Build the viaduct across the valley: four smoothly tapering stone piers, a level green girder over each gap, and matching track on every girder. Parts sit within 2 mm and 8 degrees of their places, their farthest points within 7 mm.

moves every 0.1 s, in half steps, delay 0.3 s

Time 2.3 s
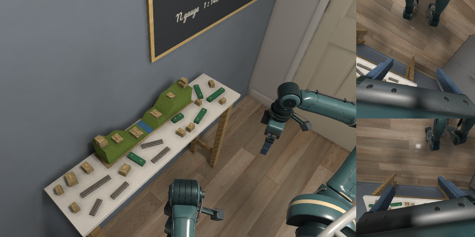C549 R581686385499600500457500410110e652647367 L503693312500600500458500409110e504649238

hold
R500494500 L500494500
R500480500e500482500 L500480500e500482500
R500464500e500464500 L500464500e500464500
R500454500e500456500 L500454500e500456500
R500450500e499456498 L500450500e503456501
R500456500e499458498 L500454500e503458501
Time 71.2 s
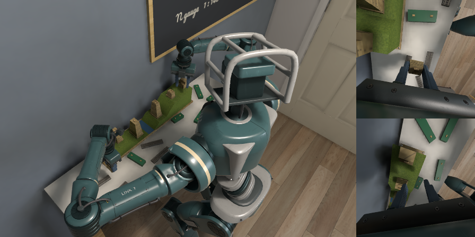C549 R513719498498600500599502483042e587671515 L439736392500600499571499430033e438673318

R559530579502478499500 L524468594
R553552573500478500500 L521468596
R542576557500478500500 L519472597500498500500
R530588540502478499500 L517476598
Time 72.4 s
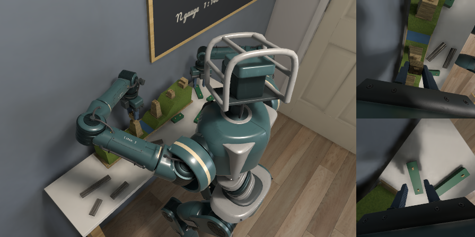C549 R534749527498600500598502521042e608683512 L453727448500600499573500432033e435660375

hold
hold
L501508497
L501514497
L501516497
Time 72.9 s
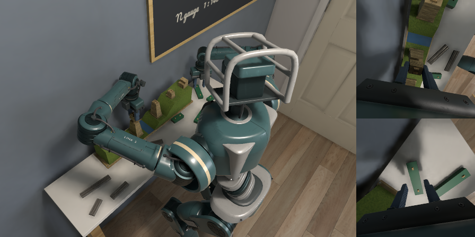C549 R534750527498600500598502521042e608683512 L453730449500600500573500432033e435662377

L500514500
L500514500
L500514500
L499516498
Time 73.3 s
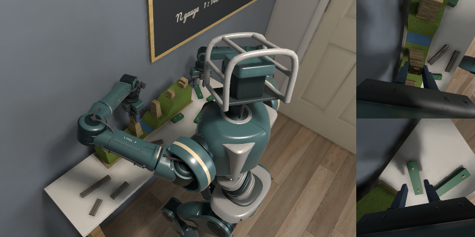C549 R534749527498600500598502521042e608683512 L453733448500600500573500432033e434664377

L501520497
hold
hold
R498512501 L499510498
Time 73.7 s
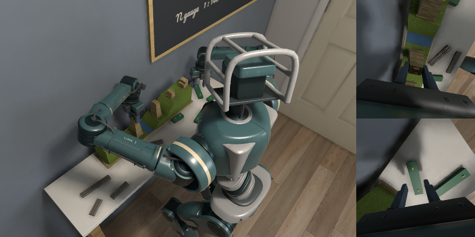C549 R535749527498600500598502521042e608683512 L453735448500600500573500432033e434664377

R497524499 L499502498498500501517
R500538500
R500544500 L500500500500500500500
R500536500
R500522500500500500460 L501496502
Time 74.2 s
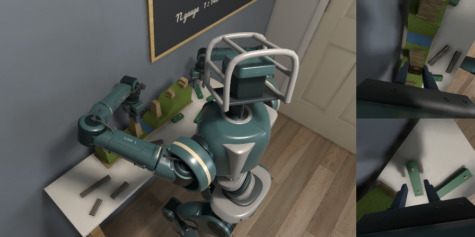C549 R534752527498600500598502521042e608684512 L453735448500600500574500432037e434664377

R500510500500500500460 L500488500
R500502500500500500462 L500476500500496500500
L499470498502486499500
R500498500 L501470495503474498500
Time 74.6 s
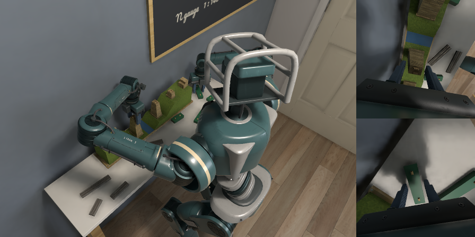C549 R534760527498600500598502521038e607686512 L453735448500600500574500432050e434664377

R500488500e498492501 L503474485503468498500
R500474500500502500500e504484500 L504480475503464498500
R499452498500510500500 L504492467503462498500
R501432497499518498500 L505504465503462498492
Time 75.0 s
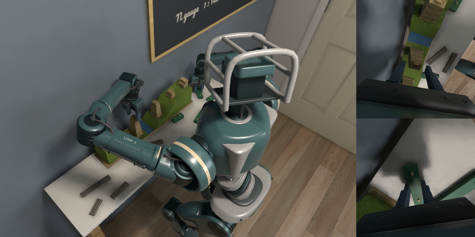C549 R534760527498600500598502521027e607685512 L454728447500600501582500443050e434661374

R497414495499524498500 L503512466503462498500
R493404492500528500500 L503516466503462498500
R489400485500528500500 L504520467503462498500e496498465
R486402476500528500500 L503520468504462500500
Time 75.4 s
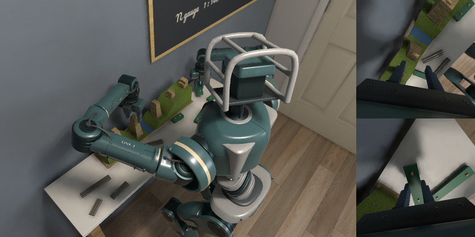C549 R534747527498600500599502512027e608681512 L455727440501600504595500469050e432660366

R475414461499528498500 L503522468504462500500
R465428446499530498500e466472508 L503522468504462500500
R452456433500528500500e457472509 L504524470504464500500
R445482423500528500500e446482510 L504524470504464500500
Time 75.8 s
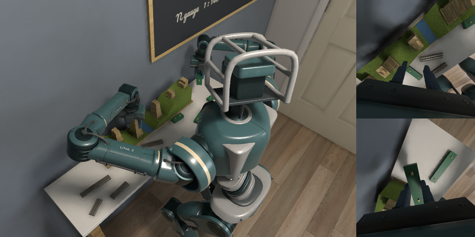C549 R532728524498600500600502493027e608678512 L455731434500600507600500494042e432660360

R436498421500528500500e434486510 L502524471503462501500
R429502425500530500500e419486507 L501524469504462502500
R424502433498530501500e414488503 L503524468504462502500
R419502438498530501500e408488497 L503522468504462502500
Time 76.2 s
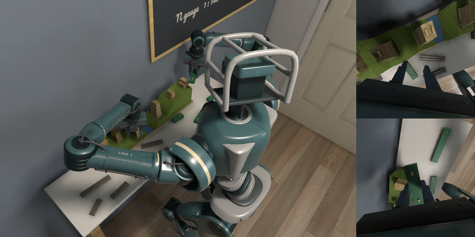C549 R521718507499600500595501469027e594671514 L456736426497599511597500526042e431662352

R414504446500528500500e405490492 L502524471504462502500
R412502451500528500500e400490483 L502524471504462502500
R421504458498526501500e415490480 L502526471504462502500
R433506464499522503500 L500528472504462502500
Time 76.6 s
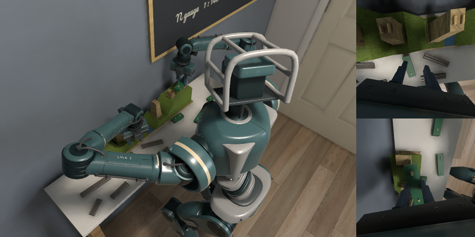C549 R504718493499600500586501448027e573669514 L457741420492599512585500553042e431664348

R455510478501516502500 L501526478504466502500
R477514488500508500500 L502526483501470502500
R491510496500504500500 L499520491501478502500
L500512496501488502500
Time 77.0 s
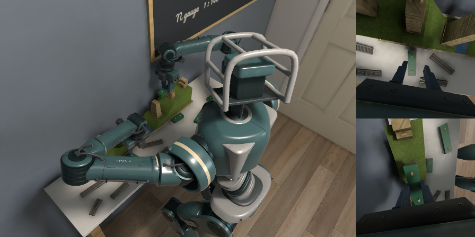C549 R488719484499600499575500434027e558668510 L457747414487598512567500574042e430668345

L501506497500494500500
L500502500
hold
hold
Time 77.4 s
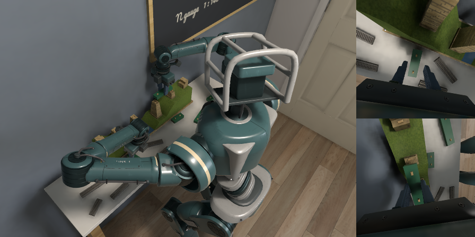C549 R486721483499600500573500432027e557668510 L457751412484598511556500583042e430670346

R501504502
R503508501500498500500
R503512501
R500514500
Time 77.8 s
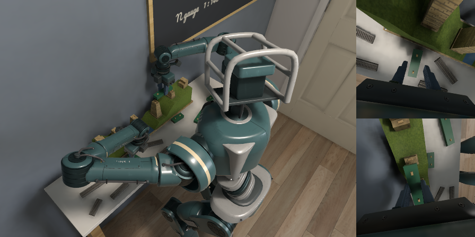C549 R486721483499600500573500432027e557668510 L457751412484598510555500583042e430670346

R500516500
R500518500
R500518500
R500516500
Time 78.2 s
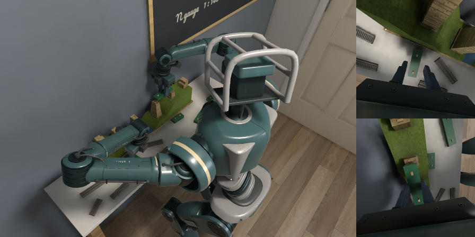C549 R486724483499600500574500432027e557670510 L457751412484598511555500583042e430670346

R502516499
R502518499
hold
hold
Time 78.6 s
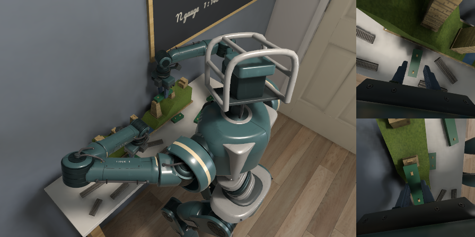C549 R486727483499600500573501432027e557671510 L457751412484598511555500583042e430670346

R502510499 L498512501
R500502500499500498515 L498524501
L500536500
R500500500 L500542500
L500534500e498512513
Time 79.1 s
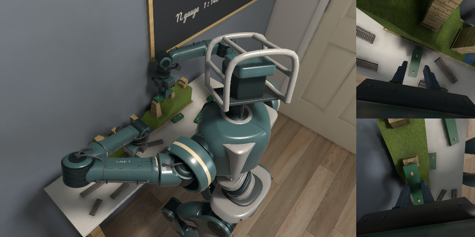C549 R486727483498600500573501432027e557672510 L457752412484598511555500583042e430670346

R500496500 L500522500501500502460
R500488500 L500508500501500502460
R503476501 L500502500500500500460
R516462504 L500500500
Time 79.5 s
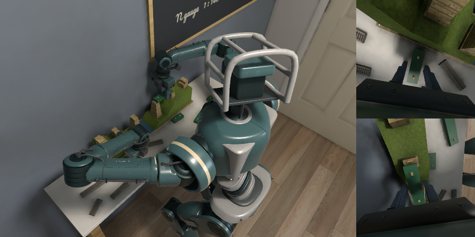C549 R486727483499600499573500432042e557672510 L457761412484598510555500583042e429674349

R535454510 L500498500
R562468520500502500500e565480516 L502488499500502500500
R585490527 L503474501500504500468
R595510529500502500500 L508456509500514500500
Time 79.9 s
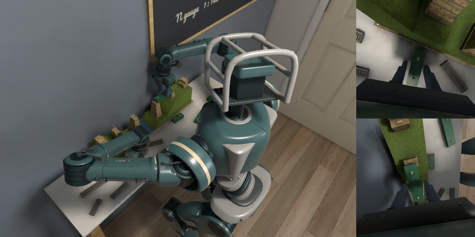C549 R488722484499600500573500432042e558670510 L457761412484598511555500583041e429675349

R593524530 L519440517500526500500
R591530531 L534436531500532500500
R591532533500502500500 L547442542498536501500e506456550
R588534537 L558452550498538501500e507462568
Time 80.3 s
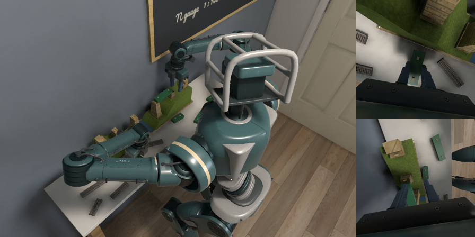C549 R507720490498600500573501431042e581670515 L458754413485598512562500579026e430670348

R586534541 L563458554500538500500e509472571
R581534545 L565466557501538497500e515472574
R580534551499502498500 L564470560501538497500
R579536554 L562472564500538500500
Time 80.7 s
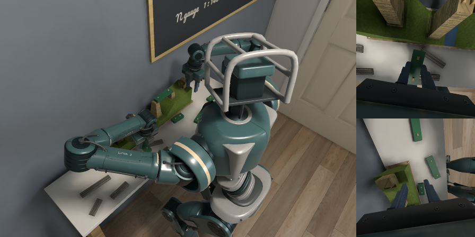C549 R527727497498600500572502430042e604675513 L469742422488598515581501559026e431662361

R576536556 L557472567500538500500
R572538558 L552474571500536500500
R567542556500502500500 L547474574502536499500
R557548548 L540472578502538499500
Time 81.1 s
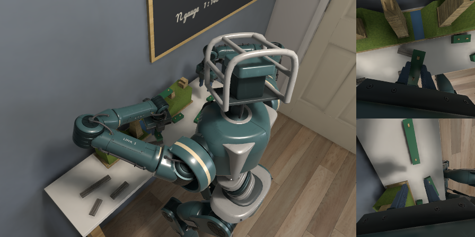C549 R544735509498600500571501430042e622680506 L483735436493598518594500533026e436658378

R543550535 L534472580502538499500
R524540521 L531474582500538500500
R509528508 L525476585500538500500
R501514502 L519476586502538499500
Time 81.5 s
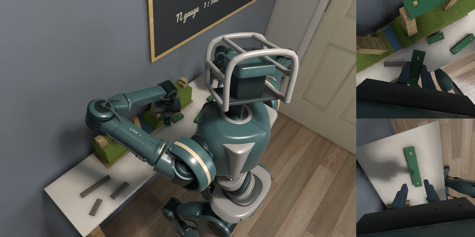C549 R557744520498600499571501429042e631682500 L493729453499598519600500505026e443658392

L515476586502538499500
L515476586501538502500
L513476587501538502500
L513480587502538499500
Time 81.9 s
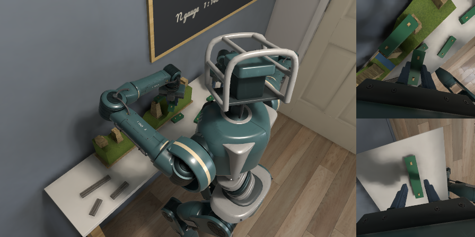C549 R560750522498600500571501429042e631682500 L498724471505598519597499476026e451661404

L510486586502536499500
L509498580501534502500
L508512567501530502500
L505518541503522501500
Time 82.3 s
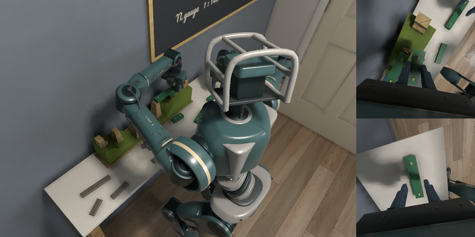C549 R559750522498600500570501429042e631682500 L501719488510598517588499453026e460664413

L501520518503514501500
L499514505
hold
hold
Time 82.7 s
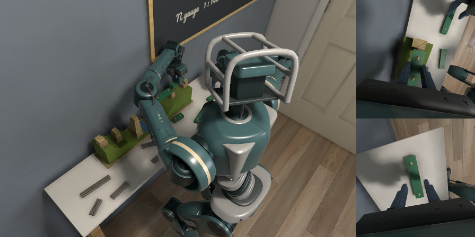C549 R559750522498600500570501429042e631682500 L503721502513598514575500434026e473669423

hold
L498500501
L498504501499500498500
L500508500
L500512500
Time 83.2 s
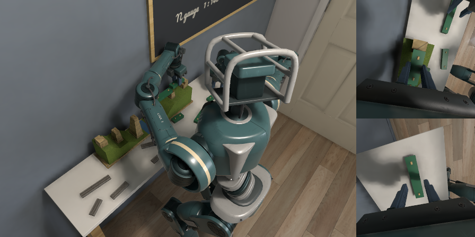C549 R559749522498600500570501429042e631682500 L503723503513598515574501432026e473670423

L500516500
L500518500
L499518498
L499516498
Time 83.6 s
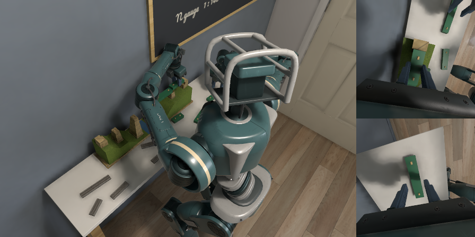C549 R559749522498600500570501429042e631682500 L503725503514598514574500432026e473671423

L499516498
L499520498
hold
hold
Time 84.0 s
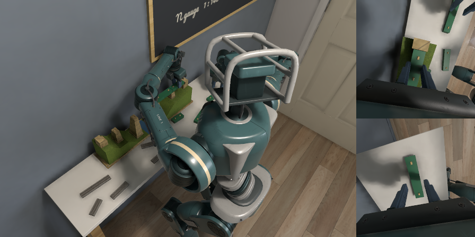C549 R559749522498600500570501429042e631682500 L503728503514598515574500432026e473673423

L499508498
L497502499498500501515
L497500499
hold
hold
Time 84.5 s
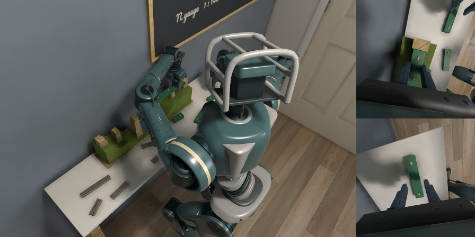C549 R559750522498600500570501429042e631682500 L503728503514598515574500432026e472673423

hold
L500488500
L501474495
L508464470497502502500
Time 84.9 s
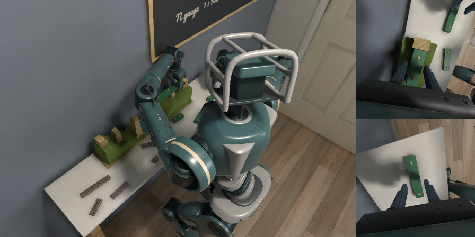C549 R559749522498600500570501429042e631682500 L503728503513598514574500432041e473673423

L514464444494504506526
L520478419492506507500
L525502403492506507500e449472460
L523532404492506507500e458484467
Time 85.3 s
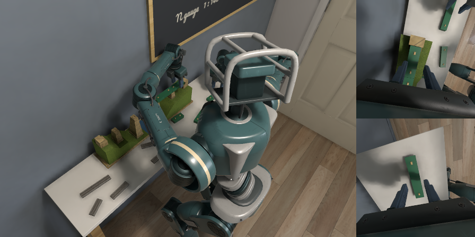C549 R559750522498600500570501429042e631682500 L504722498512598513573500432041e471670422

L519556413491506508500
L515580434491504508500
L509596456492504507500
L506594474492506507500
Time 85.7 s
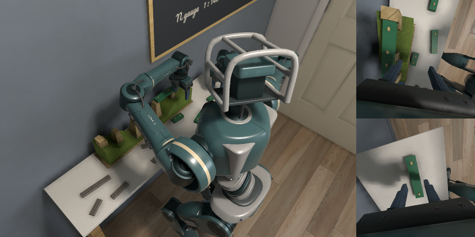C549 R559750522498600500570501429042e631682500 L509727476506600506569500428067e460664414

L504584486494506506500
L501560495496504505500
L499536498
L497516499
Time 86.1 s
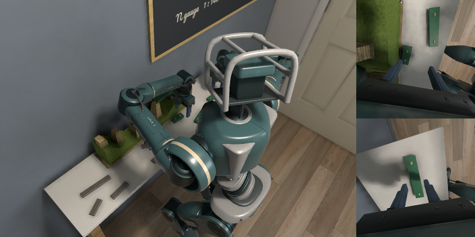C549 R559749522498600500570501429042e631682500 L511747469501600501567500425067e460672416

hold
L500500500
hold
hold
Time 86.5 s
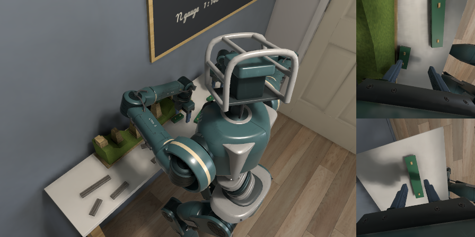C549 R559749522498600500570501429042e631682500 L511752469500600500566500425067e461675416

hold
L500510500
L502522499
L502530499
L501532502
L501528502
L502518499
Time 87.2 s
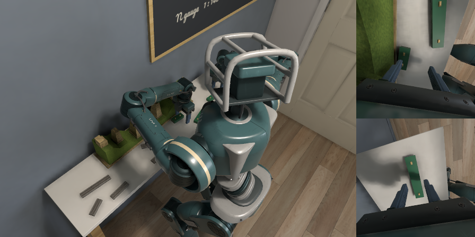C549 R559749522498600500570501429042e631682500 L511754469500600500566500425067e461676417

L508508491
L518508483
L527508475
L532508468497500499500
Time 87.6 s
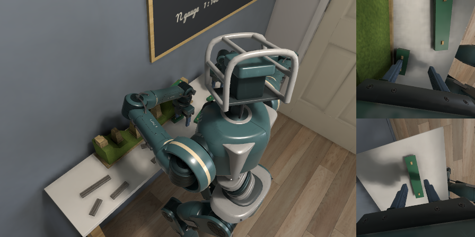C549 R559749522498600500570501429042e631682500 L511759469500600500566500425067e462679417

L529508470
L523506475
L514500485
L506490494496500498474
